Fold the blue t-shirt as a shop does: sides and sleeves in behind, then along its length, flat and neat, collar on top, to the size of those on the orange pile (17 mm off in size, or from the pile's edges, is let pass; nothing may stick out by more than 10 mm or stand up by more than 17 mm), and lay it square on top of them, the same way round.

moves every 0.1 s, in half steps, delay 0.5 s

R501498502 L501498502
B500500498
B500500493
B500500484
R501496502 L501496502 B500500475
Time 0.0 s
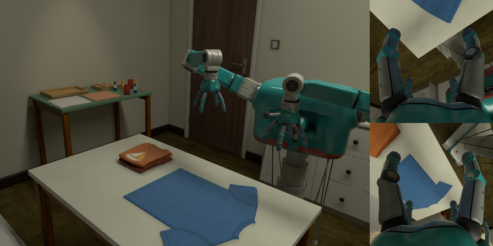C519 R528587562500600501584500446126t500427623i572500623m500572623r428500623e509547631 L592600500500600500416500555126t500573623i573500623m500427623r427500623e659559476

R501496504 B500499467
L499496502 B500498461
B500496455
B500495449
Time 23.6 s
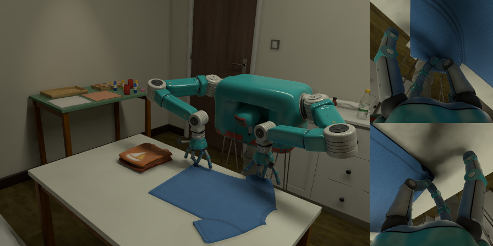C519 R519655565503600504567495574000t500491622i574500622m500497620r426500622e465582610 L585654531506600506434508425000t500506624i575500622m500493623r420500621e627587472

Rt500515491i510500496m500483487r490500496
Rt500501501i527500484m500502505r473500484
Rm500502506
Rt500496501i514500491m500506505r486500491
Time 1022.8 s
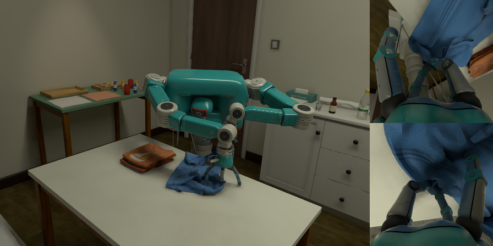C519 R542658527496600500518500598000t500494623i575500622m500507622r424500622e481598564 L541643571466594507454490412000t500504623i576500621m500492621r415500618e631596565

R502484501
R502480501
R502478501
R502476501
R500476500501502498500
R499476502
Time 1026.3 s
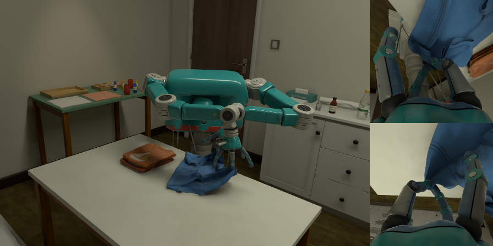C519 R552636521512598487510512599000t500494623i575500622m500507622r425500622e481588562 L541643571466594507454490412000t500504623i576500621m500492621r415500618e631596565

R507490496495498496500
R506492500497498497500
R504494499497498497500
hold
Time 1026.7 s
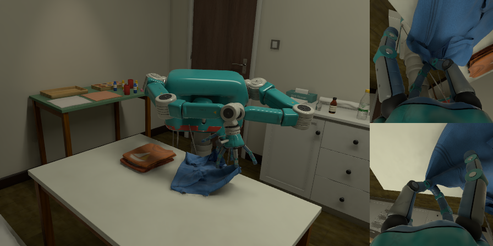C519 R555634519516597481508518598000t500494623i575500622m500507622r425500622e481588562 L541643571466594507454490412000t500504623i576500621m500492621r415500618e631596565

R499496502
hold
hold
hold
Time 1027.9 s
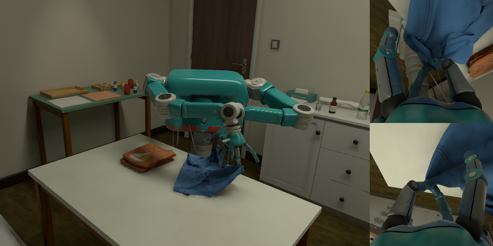C519 R556632518520596478506521598000t500494623i575500622m500507622r425500622e481587561 L541643571466594507454490412000t500504623i576500621m500492621r415500618e631596565

R478494504507502506500
R474494505507504506500
R474496505507504504500
R474498505507504504500
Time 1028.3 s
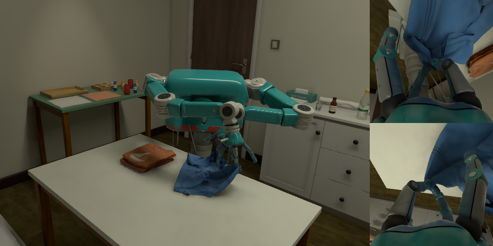C519 R554632518517597481507518598000t500494623i575500622m500507622r425500622e480587561 L541643571466594507454490412000t500504623i576500621m500492621r415500618e631596565

R473498507507504506500
R473498507507504506500
R471498507505504505500
R473498507505504505500
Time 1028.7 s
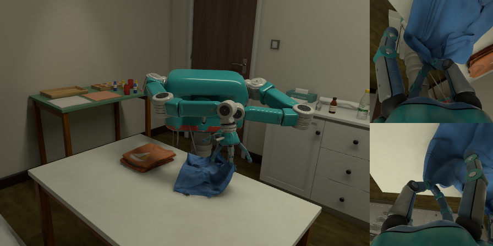C519 R548631519513598486509513599000t500494623i575500622m500507622r425500622e478586561 L541643571466594507454490412000t500504623i576500621m500492621r415500618e631596565

R474500505505502504500
R474500505505502504500e480496497
R473502507505504504500
R473502507505504505500
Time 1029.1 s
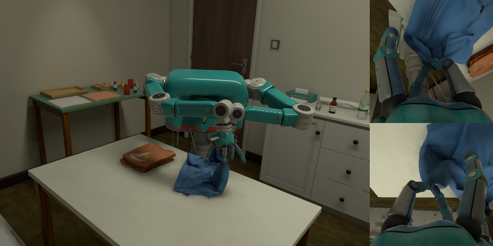C519 R542631520509599491511508599000t500494623i575500622m500507622r425500622e474586560 L541643571466594507454490412000t500504623i576500621m500492621r415500618e631596565

R473506507505502505500
R474506505505502504500
R474508505505502504500
R475510508505502504500
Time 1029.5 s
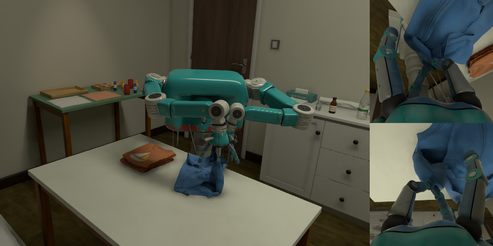C519 R536632521505600494513505599000t500494623i575500622m500507622r425500622e470586559 L541643571466594507454490412000t500504623i576500621m500492621r415500618e631596565

R475510508503502503500
R476510506503502503500
R478512506
R479514507
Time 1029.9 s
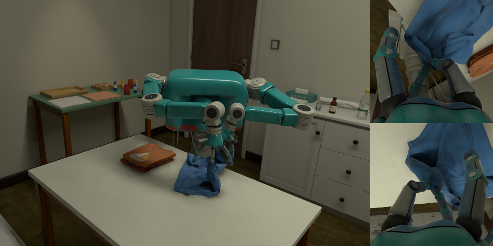C519 R530633522502600498515502599000t500494623i575500622m500507622r425500622e466587559 L541643571466594507454490412000t500504623i576500621m500492621r415500618e631596565

R479516507
R480516505
R480516505
R484516506
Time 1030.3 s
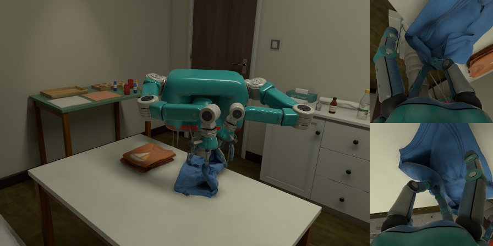C519 R525636523500600501516499599000t500494623i575500622m500507622r425500622e462589559 L541643571466594507454490412000t500504623i576500621m500492621r415500618e631596565

R484516504
R486518504
R488518505
R488516505
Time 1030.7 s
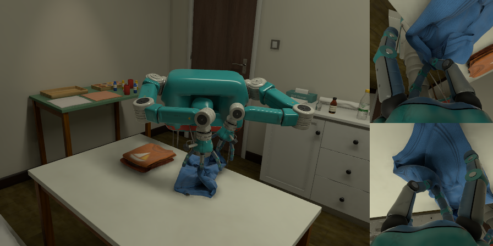C519 R520640524500600500516500599000t500494623i575500622m500507622r425500622e457592559 L541643571466594507454490412000t500504623i576500621m500492621r415500618e631596565

R489516503
R491514502
R493512502
R495510503
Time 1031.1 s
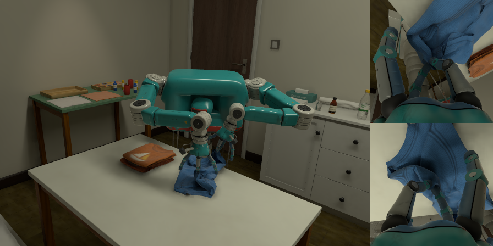C519 R517645524500600500516500599000t500494623i575500622m500507622r425500622e453595559 L541643571466594507454490412000t500504623i576500621m500492621r415500618e631596565

R495508503
R497504503
R499500502
hold
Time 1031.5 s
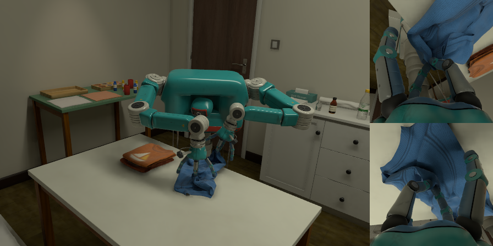C519 R515649525500600500517500599000t500494623i575500622m500507622r425500622e451597560 L541643571466594507454490412000t500504623i576500621m500492621r415500618e631596565

hold
hold
R502494501
R504490501
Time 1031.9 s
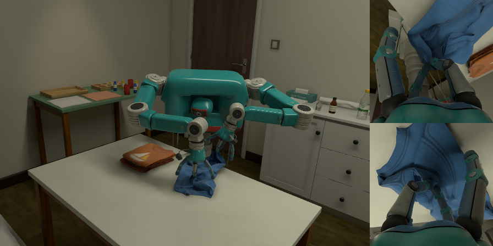C519 R514651525500600500517500599000t500494623i575500622m500507622r425500622e450598560 L541643571466594507454490412000t500504623i576500621m500492621r415500618e631596565

R506486502
R506482502
R508478500
R510476501
R515476500
R517474499
